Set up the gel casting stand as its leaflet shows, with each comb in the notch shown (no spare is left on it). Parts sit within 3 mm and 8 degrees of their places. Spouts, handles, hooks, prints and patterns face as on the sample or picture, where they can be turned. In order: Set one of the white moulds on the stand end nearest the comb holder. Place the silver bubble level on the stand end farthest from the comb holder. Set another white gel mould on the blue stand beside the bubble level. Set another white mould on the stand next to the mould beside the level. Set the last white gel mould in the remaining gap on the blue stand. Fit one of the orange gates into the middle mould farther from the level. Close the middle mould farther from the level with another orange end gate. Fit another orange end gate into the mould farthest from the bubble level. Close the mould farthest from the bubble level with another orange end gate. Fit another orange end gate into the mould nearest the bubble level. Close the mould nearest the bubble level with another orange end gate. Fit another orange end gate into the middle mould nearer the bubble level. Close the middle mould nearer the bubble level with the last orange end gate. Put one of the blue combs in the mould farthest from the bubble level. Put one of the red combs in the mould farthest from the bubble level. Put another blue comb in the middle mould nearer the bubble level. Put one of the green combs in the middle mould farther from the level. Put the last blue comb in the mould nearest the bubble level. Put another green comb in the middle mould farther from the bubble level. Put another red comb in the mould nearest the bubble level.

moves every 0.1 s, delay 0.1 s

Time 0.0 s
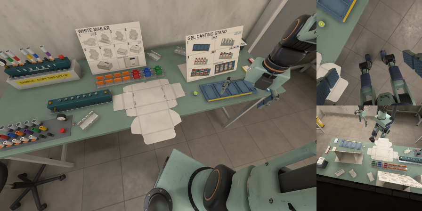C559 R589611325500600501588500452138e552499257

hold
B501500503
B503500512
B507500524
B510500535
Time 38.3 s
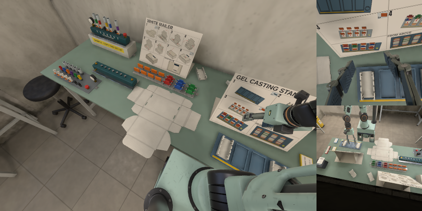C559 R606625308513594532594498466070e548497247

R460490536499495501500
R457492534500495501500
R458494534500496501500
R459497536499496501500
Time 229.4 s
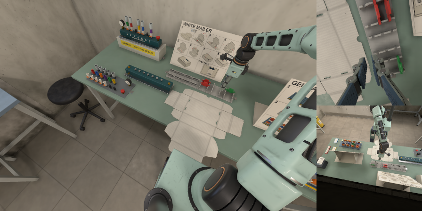C559 R599647376500600499552501586015e593537299

R472509545
R478517535
R487523520501500499500
R496519507
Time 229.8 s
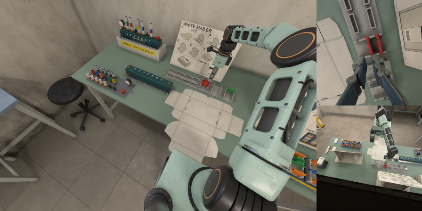C559 R587651394499600499551501586015e584550313

R500509502
hold
R500500500
hold
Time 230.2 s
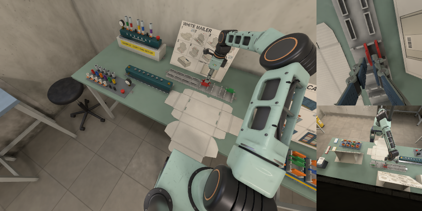C559 R586656397500600500551500586015e583553315

R499502499
R498507499
R498512499500499500500
R498514500
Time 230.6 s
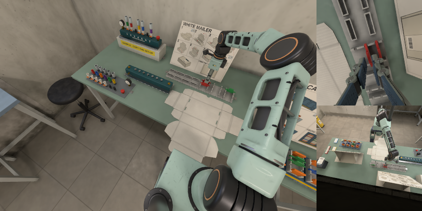C559 R585658396500600500551500586015e583554316

R499512500
R500507500
hold
R500500500
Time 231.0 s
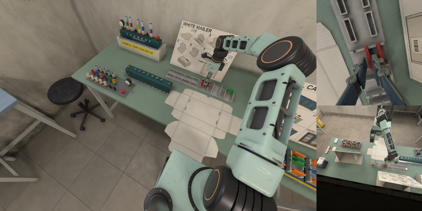C559 R585662396500600500551500586015e583556316

R500500500500500500485
hold
hold
hold
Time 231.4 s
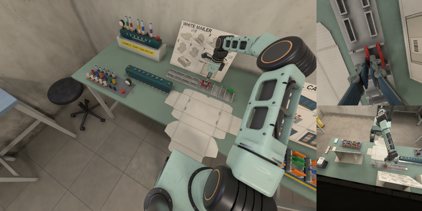C559 R585662396500600500550500586005e583556316

hold
hold
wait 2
R500490500
R500478499
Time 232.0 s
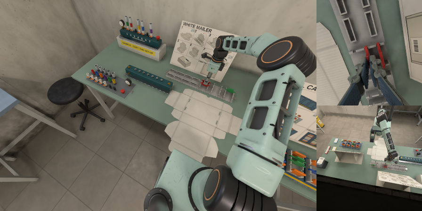C559 R585661396500600500550500586005e583555316

R503466496
R508462489e507476483
R518470475
R526483463
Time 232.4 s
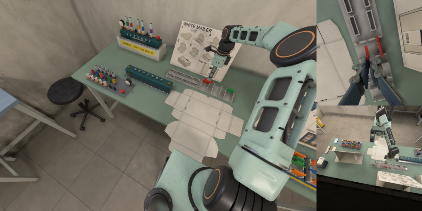C559 R589646391501600500550499586005e586544309

R531493456500501501500
R531498455
R531500455
R531500455
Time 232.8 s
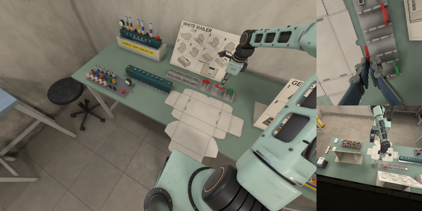C559 R600644374500600501551499586005e592535297

R531500455
R531500454
R531500454e513489467
R531499456
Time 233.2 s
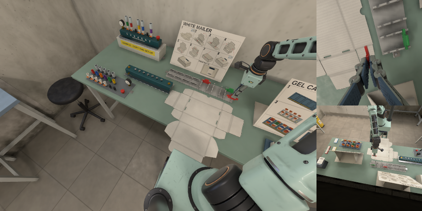C559 R614645354500600501551499586005e597528283

R532500455
R531500456499501501500
R532500455
R533500456
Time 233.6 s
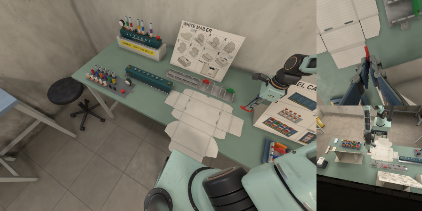C559 R628645334500600500552500586005e602524269

R533500457
R533500457
R534500458
R535500457
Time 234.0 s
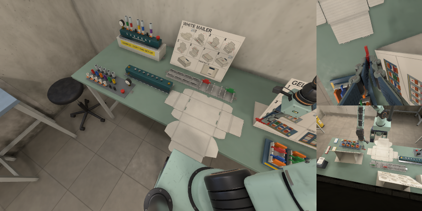C559 R642645315500600500552500586005e604522257

R535500458
R535500457
R534501459
R535501459e510509474
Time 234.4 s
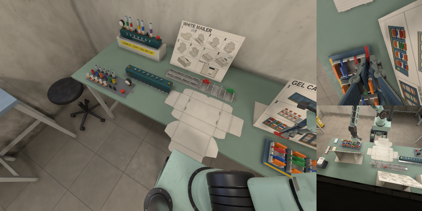C559 R658644296500600500552500586005e607524246

R536500459e510510475
R536500458
R536500458
R536501458
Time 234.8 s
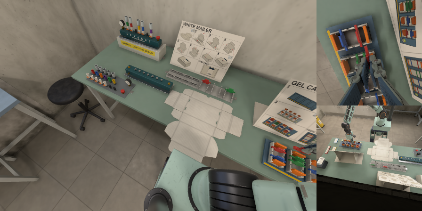C559 R673645278500600500552500586005e612529236

R536501458
R535500460500501499500
R535500459
R535502458
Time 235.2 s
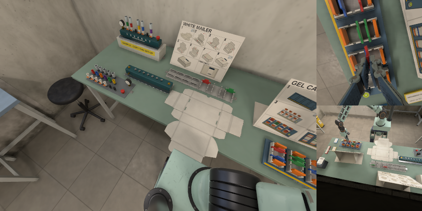C559 R689645259500600500552500585005e616536228

R535507460500500500500
R531513464
R521520476
R510523489
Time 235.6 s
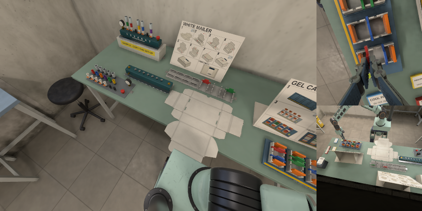C559 R703650242499600501553500585005e623550223

R503515498
hold
hold
R500500500
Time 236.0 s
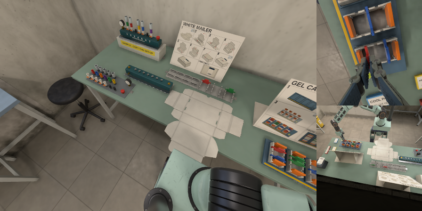C559 R704654241500600500553500585005e624552223

hold
hold
R500501500
hold
hold
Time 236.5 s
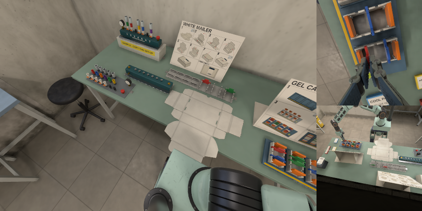C559 R704654241500600500553500585005e625552222

hold
R500503500
R500507500
R500509500
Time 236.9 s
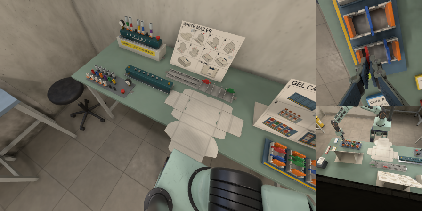C559 R704655241500600500553500585005e625552222

R500508500
R500508500
R500508500
R500505500
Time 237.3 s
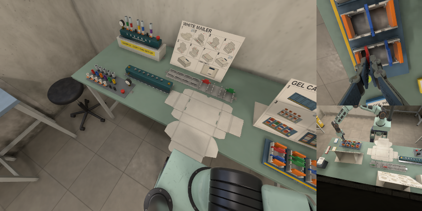C559 R704659241500600500553500585005e625554223

hold
hold
R500500500
hold
hold
